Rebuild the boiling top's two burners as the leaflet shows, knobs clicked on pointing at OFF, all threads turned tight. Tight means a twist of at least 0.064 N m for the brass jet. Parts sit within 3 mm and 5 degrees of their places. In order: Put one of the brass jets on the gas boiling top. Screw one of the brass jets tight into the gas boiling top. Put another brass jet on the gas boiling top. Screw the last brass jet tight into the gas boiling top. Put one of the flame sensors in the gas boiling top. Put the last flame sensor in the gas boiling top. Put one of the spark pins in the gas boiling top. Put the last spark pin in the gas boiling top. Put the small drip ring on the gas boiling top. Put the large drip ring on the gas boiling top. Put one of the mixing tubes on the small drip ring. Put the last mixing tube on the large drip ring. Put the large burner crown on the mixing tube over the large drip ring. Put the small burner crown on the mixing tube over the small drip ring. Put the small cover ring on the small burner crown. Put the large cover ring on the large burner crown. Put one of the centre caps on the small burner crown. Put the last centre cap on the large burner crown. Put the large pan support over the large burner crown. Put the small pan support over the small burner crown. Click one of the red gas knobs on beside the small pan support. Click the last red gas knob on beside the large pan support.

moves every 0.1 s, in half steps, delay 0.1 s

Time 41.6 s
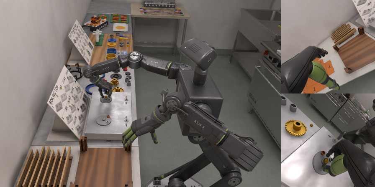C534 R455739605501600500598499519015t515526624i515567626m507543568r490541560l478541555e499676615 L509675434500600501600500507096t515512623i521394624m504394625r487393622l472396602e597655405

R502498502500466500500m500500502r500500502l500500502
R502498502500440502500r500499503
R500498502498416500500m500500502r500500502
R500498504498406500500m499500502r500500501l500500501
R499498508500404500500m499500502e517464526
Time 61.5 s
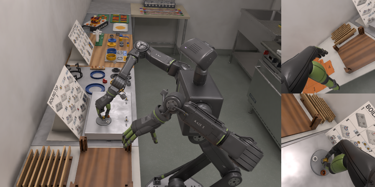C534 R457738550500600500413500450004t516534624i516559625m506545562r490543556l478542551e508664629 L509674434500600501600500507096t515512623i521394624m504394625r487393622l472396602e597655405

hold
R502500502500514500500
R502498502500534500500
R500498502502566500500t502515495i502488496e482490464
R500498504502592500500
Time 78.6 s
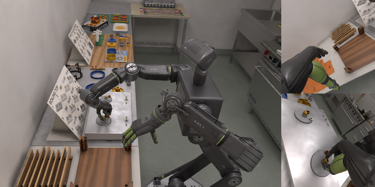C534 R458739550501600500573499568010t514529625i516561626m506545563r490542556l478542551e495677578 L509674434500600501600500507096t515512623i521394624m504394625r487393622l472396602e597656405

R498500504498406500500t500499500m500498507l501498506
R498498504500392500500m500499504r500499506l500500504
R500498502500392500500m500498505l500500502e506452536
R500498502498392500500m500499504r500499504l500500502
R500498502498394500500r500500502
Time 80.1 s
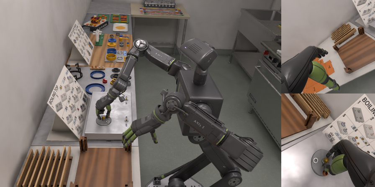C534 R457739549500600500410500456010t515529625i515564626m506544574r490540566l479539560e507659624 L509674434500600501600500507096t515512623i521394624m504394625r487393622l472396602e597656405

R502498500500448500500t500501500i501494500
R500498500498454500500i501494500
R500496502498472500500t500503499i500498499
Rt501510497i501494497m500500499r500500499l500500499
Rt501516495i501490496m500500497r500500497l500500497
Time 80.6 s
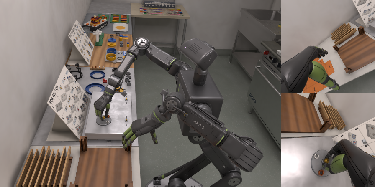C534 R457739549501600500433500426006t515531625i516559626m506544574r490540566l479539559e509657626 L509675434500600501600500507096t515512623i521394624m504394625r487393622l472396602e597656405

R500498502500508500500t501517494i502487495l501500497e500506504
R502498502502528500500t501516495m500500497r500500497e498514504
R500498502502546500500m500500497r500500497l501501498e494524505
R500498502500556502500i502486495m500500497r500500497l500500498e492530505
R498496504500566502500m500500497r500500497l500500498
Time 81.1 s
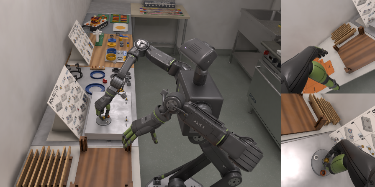C534 R457739549501600500417501444004t515533624i516558625m506544570r490540562l479540555e508661627 L509674434500600501600500507096t515512623i521394624m504394625r487393622l472396602e597656405

R498496504500584502500m500500497r500500497l500500498
R500496504500598502500
R500496504500604502500m500500497r500501498l500501498
R498496504500608500500
R501496506502608500500i502488496m500500497r500501498
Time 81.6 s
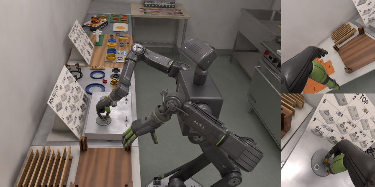C534 R457739550500600499403500523004t515532624i516558625m507544565r490540558l479540552e502664616 L509675434500600501600500507096t515512623i521394624m504394625r487393622l472396602e597656405

R501496506502608500500
R503496506502608500500t502516495m500501498r499501499l500501499
R503496506502608500500
R503496506500608500500e490524429
R505496506500606500500t503516495r500502499e497510434
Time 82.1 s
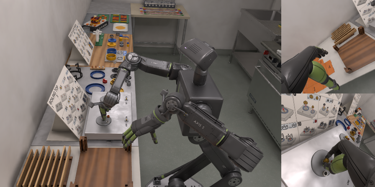C534 R457740550500600500467500594004t514532624i516558625m507545562r490541556l478541551e496669594 L509675434500600501600500507096t515512623i521394624m504394625r487393622l472396602e597655405

R504496504500608500500
R504496504502608500500e500522446
R504496504500606500500e499522454
R504494502500592500500t501510497i501493497
R504494502500558500500t500502500i500499500
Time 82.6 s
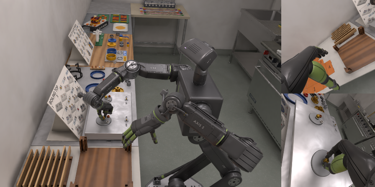C534 R458740550500600500561500580005t515532624i516558625m507545562r490543556l478541551e495674580 L509675434500600501600500507096t515512623i521394624m504394625r487393622l472396602e597655405

R502496504500524500500t500498500i500502500
Rt500496500i500503500
Rt500494500i499507500m500500502r500499501l500499501
R502498502t500495499i499507500r500499502l501498503
Rt500499500m500499505r500498506l501498505
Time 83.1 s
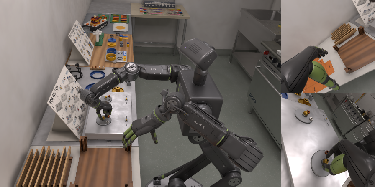C534 R458739550501600500574499567013t515526625i515564625m507545563r490542556l478541552e495677578 L509674434500600501600500507096t515512623i521394624m504394625r487393622l472396602e597656405

Rm500498508r500499504
R502498502500494500500m500500505
R502498500500480500500m499501504r500498503l500500502
R502498500498458500500m499500502r500498503
R502498502498428500500m500500502r500499503l500500502
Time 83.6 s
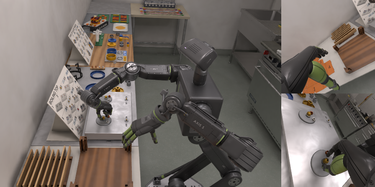C534 R458739550501600500566499575015t515526625i515567625m506544571r490540563l478539557e495676578 L509675434500600501600500507096t515512623i521394624m504394625r487393622l472396602e597655405

R500498504498408500500m500500502
R498498504500398500500m500500502r500501502l500500502
R498498504500396500500
R500498502498396500500e509452545
R500498500498398500500l501500500
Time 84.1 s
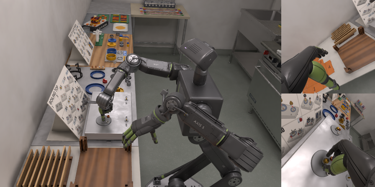C534 R457739550500600500484500599014t515526625i515567625m506544574r490540566l478539559e496667586 L509675434500600501600500507096t515512623i521394624m504394625r487393622l472396602e597655405

R502498500500398500500
R502498502500398500500
R502498500498398500500
R502498500498398498500
R502498500500396498500
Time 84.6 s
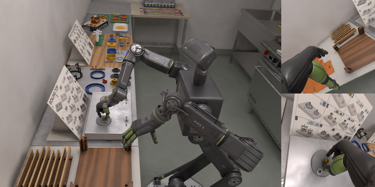C534 R457739550500600500410500543014t515526625i515567625m506544574r490540566l479539559e500658603 L509675434500600501600500507096t515512623i521394624m504394625r487393622l472396602e597655405

R502498500498396500500e529500581
R502500500498396500500
R502498500498406500500t500506500i500495500
R500498502498426500500e519488528
R500498502498442500500t500506500i500495500
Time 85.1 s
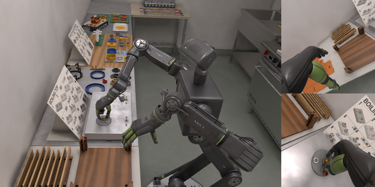C534 R457739549500600500411500454010t515529625i515565626m506544574r490540566l479539559e507658623 L509674434500600501600500507096t515512623i521394624m504394625r487393622l472396602e597656405

R500498502498448500500t500501499i501495500
R500496502498456500500t500500499i501495500
R498496502500476500500i501495500
R500498502i500494500
Rt500503499i500497499
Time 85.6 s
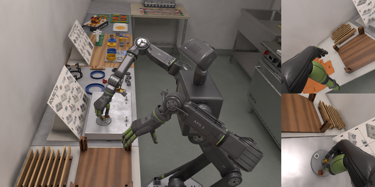C534 R457739549500600500432500426007t515530624i516558626m506544574r490540566l479539559e509657626 L509675434500600501600500507096t515512623i521394624m504394625r487393622l472396602e597656405

R502500502500508500500t501509498i501493497m500500499r500500499l500500499e498508504
R502500504500530500500t501515496i502488495m500500497r500500497l500500497e497516506
R502500504500548500500t501516496i502487495e495526507
R502498504500556502500t502515496i502486495m500500497r500500497l501500497e492532503
R500498504500566502500m500500497r500500497
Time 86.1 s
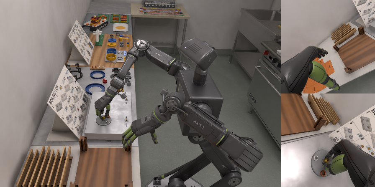C534 R457739549501600500416501445004t514532624i516557625m506544571r490540563l479539557e508660627 L509675434500600501600500507096t515512623i521394624m504394625r487393622l472396602e597656405

R500498504500584500500m500500497r500500497l501501498
R500498504500598500500m500500497r500500497l500500498
R500498504500606500500
R500496504502608502500m500500497r500501497l500500498
R502498504502608500500
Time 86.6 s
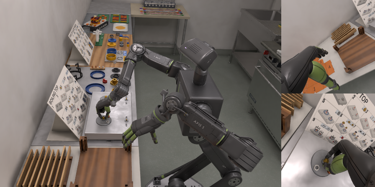C534 R457739550500600499403501526004t515532624i516557625m506544567r491540559l479539553e502663616 L509675434500600501600500507096t515512623i521394624m504394625r487393622l472396602e597656405

R502498504502606500500m500500497
R502496504502608500500m500500497r499501499l500501499e482514415
R504496504500608500500
R504496504500606500500
R504496504502606500500m500501499r500502499l500501499e495524434
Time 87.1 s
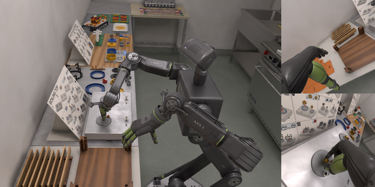C534 R457739550500600499469501595004t514532624i516557626m506545563r490541557l478541552e496668594 L509675434500600501600500507096t515512623i521394624m504394625r487393622l472396602e597655405

R504496502502606500500e499520440
R506496501500606502500e498522450
R506496501500606502500e502520460
R504496500500588500500t501508498i501492497
R502496500500552500500t500501500i500499500
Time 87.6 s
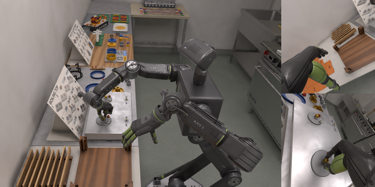C534 R458740550500600500562500578005t515532624i516557626m506546562r490543556l478542551e495674580 L509675434500600501600500507096t515512623i521394624m504394625r487393622l472396602e597656405

R502496502498522500500t500498500i500502500
Rt500496500i500504500
R502498502500482500500t500493499i499509499m500500502r500499502l500499501
R500498502500440500500t500495500m500498506r500498504l500499504
R500498504498410500500t500499500i499505500m500499504r500497505l501498504
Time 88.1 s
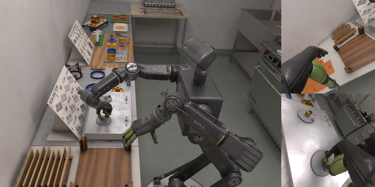C534 R458739550501600500566500575014t515526624i515565625m507545563r490542557l478541551e495676578 L509675434500600501600500507096t515512623i521394624m504394625r487393622l472396602e597656405

R501498506500400500500i500501500m500499506r500499506l501499505
R500498504500398500500t500506500i500495500m500500508r500499506l501499506
R498498502498398500500t500506500
R500498502498418500500i500495500l500500502
R502498502500458500500t500501500i500495500
